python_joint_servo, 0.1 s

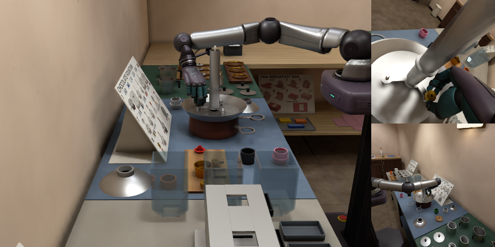R joints 44 87 82 54 -47 93 -103, 602 -87 120, 0 0 -100, -37 93 0, 16, tips 12 30 124, 25 61 125, 5 61 125, -9 40 61, -21 40 55. Torso joints 689. Base. Camera 658 1361 642, 0 -92 -39, -100 1 -1
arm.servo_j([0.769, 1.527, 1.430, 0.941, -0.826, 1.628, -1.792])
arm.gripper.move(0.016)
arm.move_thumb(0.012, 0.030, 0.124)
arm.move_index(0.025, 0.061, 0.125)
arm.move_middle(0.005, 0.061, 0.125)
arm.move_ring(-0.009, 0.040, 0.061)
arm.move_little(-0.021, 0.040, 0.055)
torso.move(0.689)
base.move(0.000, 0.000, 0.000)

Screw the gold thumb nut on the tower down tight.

arm.servo_j([0.890, 1.509, 1.423, 1.110, -0.804, 1.392, -1.500])
arm.gripper.move(0.001)
arm.move_thumb(0.018, 0.058, 0.113)
arm.move_index(0.022, 0.047, 0.120)
arm.move_middle(0.005, 0.048, 0.118)
arm.move_ring(-0.009, 0.040, 0.059)
arm.move_little(-0.021, 0.040, 0.053)
